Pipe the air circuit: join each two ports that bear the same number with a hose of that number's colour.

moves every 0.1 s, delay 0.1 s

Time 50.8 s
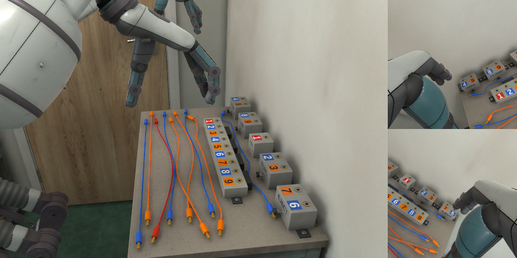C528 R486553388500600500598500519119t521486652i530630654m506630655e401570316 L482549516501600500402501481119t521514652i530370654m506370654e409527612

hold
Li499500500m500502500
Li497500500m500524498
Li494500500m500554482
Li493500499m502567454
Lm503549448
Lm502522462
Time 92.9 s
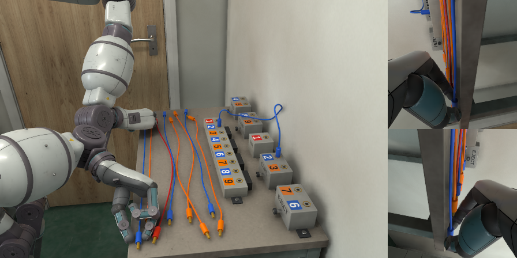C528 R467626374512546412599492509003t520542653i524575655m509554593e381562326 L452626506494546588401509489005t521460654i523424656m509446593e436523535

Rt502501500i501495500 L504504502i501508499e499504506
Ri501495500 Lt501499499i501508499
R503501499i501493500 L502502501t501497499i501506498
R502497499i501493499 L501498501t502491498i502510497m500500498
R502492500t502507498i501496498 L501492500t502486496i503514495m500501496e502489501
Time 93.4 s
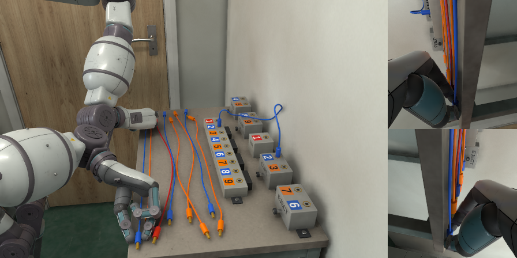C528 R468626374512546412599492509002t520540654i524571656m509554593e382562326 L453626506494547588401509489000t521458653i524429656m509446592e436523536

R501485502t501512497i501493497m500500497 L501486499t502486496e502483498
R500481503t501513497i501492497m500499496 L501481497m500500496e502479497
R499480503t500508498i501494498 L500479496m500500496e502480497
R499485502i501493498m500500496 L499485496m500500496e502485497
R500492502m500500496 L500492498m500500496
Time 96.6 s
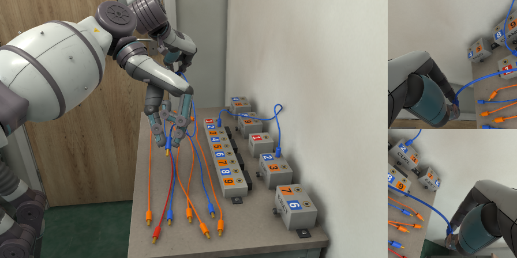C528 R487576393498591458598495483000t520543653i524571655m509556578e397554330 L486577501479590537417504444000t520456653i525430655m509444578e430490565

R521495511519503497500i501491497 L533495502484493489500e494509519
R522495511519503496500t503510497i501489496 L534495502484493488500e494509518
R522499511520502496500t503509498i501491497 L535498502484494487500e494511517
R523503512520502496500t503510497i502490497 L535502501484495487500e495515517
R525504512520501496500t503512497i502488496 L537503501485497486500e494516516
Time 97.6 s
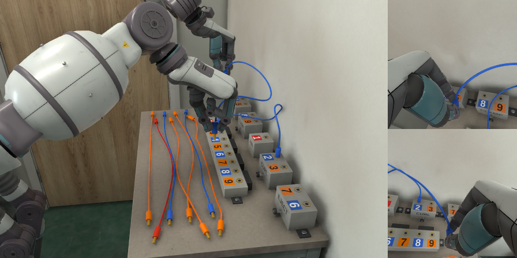C528 R512580409508596526597498475000t520543653i525570655m509556578e394569337 L526579500516597482427499431000t520456653i525430655m509444578e426507578

R526546519516500496500 L542540498487500488500e500539495
R521549518513500496500 L535543497490500490500e501538491
R513548515 L522541495494500494500e502532489
R506543512 L511537495e502525489
R502529507 L505524496e501515492
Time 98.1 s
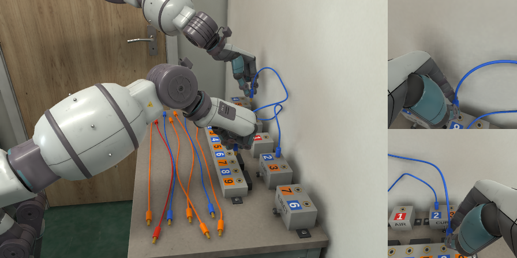C528 R523602418512588545597499476000t520544653i525570655m509556578e391583347 L544598498529589466427498431000t520456653i525430655m509444578e427523574

R500519504500500499500t504514496i501487495 L501516497e500509494
R499510502t504509497i500492497 L499509499500500499500
Rt504508498i500493498
hold
Rt503508498
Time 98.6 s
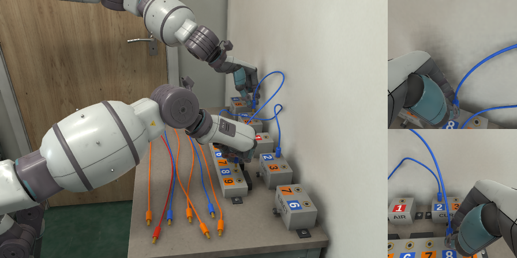C528 R524608420513588545597498476000t521543653i524571655m509556578e390585349 L545603497531589466427499432000t520456653i525430655m509444578e427525572

hold
hold
R499504499500500496500 L499503501
R499508499500500493500 L499506501499500500500
R498510499t500509498i501490497 L499508501
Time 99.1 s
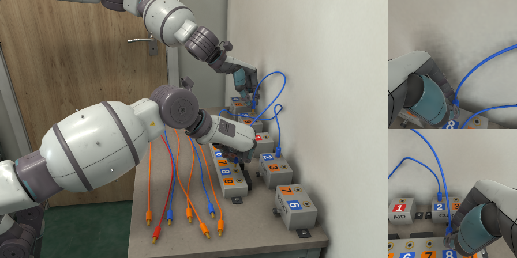C528 R524609420516588545597495476000t522543653i524571655m509556578e388586348 L544604497531589466427499432000t520456653i525430655m509444578e427526572

R500507500500500497500t500508498i501491497 L500506500
R501506500 L501506500
R500508500 L500507500
R500505500 L500505500
R500505500 L500505500
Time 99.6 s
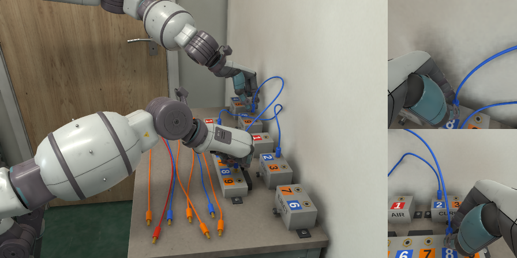C528 R524612420520587545597491476000t522543654i524570655m509556578e386588349 L544607498531588465427498432000t520456653i525430655m509444578e426528572

R500506500t501511497i502490497 L500506500
R500507500t501512496i502488496 L501507500
R501508500t500514496i502487496 L501508500
R501509500t500515496i502485495 L501509500
Rt501516495i503483494
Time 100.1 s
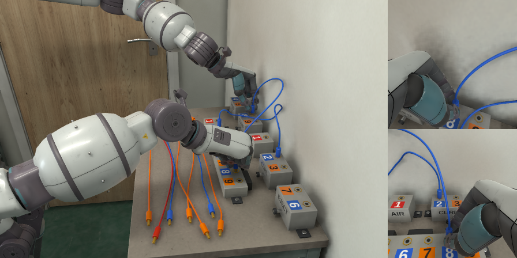C528 R524614420520587545597491476000t522543653i524570655m509556578e385588349 L544608498531588465427498432000t520456653i525430655m509444578e426529572

hold
Ri503484494
hold
hold
R501506500500500502500t501523492i503477491m500500501 L501506499t505477492i504523490m500500501
R502507500500500504500t502527490i505473488 L501507499500500502500t505473490i504527488
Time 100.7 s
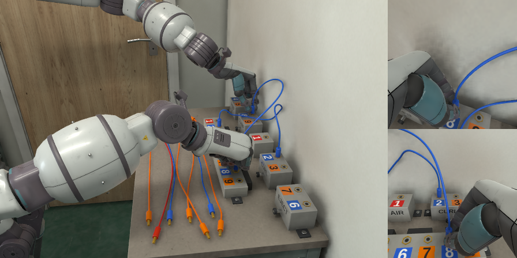C528 R524614420520587545596491475000t522544653i525570655m509556578e385588349 L544608498531588465427498432000t520456653i525430655m509444578e426529572

R503509501500500504500i505473488 L502509499
R503511501499500504500 L503510499500500502500i499527488
R502514501 L502513500t506473490m500500499
R502516501 L502516500e501503496
R502517501t503528489m500500499 L502517500t505474490
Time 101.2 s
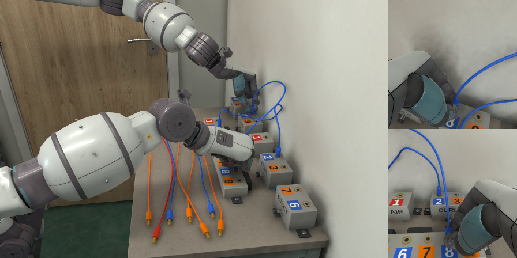C528 R524615420516587546597495475000t522544653i526569655m509556579e387587350 L544609498530589464427497432000t520455653i527430655m509444579e426529571

R502517502 L502517499
hold
R502514502
hold
hold
R502510502 L502509499
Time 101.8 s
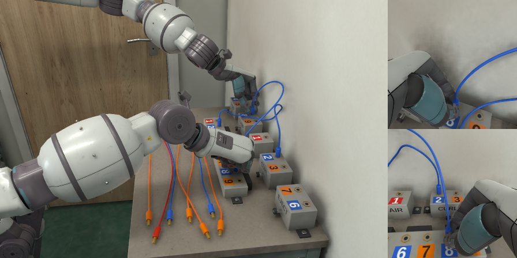C528 R524616420516588546597495475000t523545653i526570655m509556578e387588350 L544610498530588464427497431000t520454652i527430656m509444578e426530571

R502506502 L502505499
R502501501 L501501499
R501498501 L501498499
R501499501 L501500499
R500502501 L500503500
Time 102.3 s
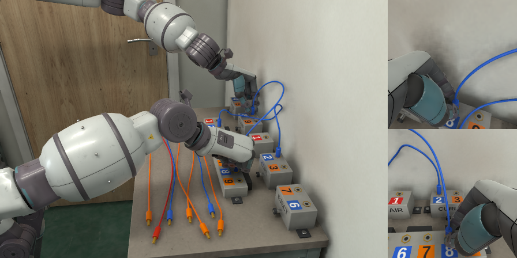C528 R524615420515588545597496475000t521545653i526570655m509556578e388588350 L544609498529589465427497431000t519454652i527430656m509444578e427529572

Rt503524491i503476490
R500503500t504527489i504473488 L500504500
Rt503521493i503479492 Lt505480493i501522491
Rt502514496i502486495 Lt504487496i500515494m500500499
Rt502512496i502487496 Lt505486496i502516494
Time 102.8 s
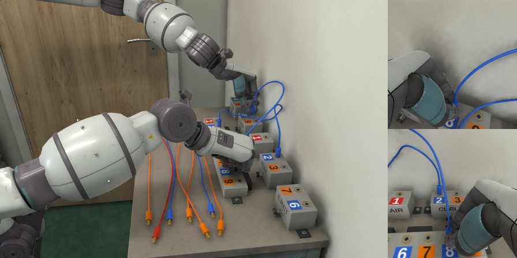C528 R524615420516588545597495476000t521544653i524570655m509556578e387587350 L544609497529589465427497432000t518455653i524430655m509444578e426529571

Rt501508498i501492498 Lt504490498i502511497m500499500
R500503500t500502500i500498500 Lt500498500i500502500m500500501
Rt500501500i500500499 Lt500500499i499500500
R500503500t500500499i500500499 L500504500t500500499i499500499
Rt500500499i500501499 Lt501500499i500500499
Rt500499500 Lt500501500i500499499
Rt500496500i500504500 Lt500504500i499496500
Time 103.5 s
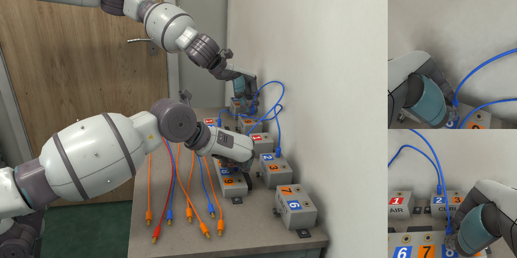C528 R524615420515588545597496476001t521543653i524573655m509556578e387588350 L544610498529589465427497432000t518456652i524428655m509444579e426529571

Rt500493500i499507500m500500502 Lt502508501i499492500m500499504
Rt500492500i499506500m500499509 Lt503507501i499493500m500502508
Ri499503500m500499507 Lt503503501i500497500m500501505
Rt500495500m500499510 Lt502499500m500501508
Li500501500m500500507
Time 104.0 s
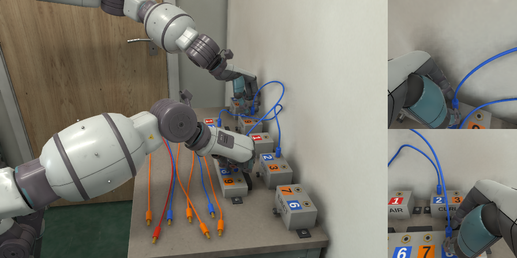C528 R524615420515588545597496475010t522536653i523579655m509555585e387587350 L544610498529589465427497432010t521464653i523420655m509445585e426529571

Rt499498501m499500506
hold
R500500499 L499499500m500500502
R499496497t499499501m500500501 L498495502
R497487494t499500500 L495486505e498489509
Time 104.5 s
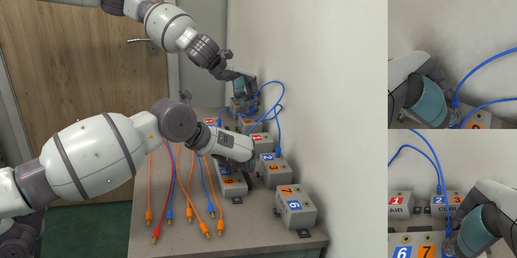C528 R524615420515588545597496475011t522535653i523579655m508554592e387587349 L544610498529589465427497432008t521462653i523421655m509446592e426529572

R494475489t500502500 L490475509501501501500e496481517
R491465485498499500500t500503499 L484464511502501501500e494475523
R486460482495499502500 L476460514504502504500e492471526
R483457482492499502500t500502500 L470459514506504506500e490466526
R479459482490498502500 L465460515508505507500e489463525
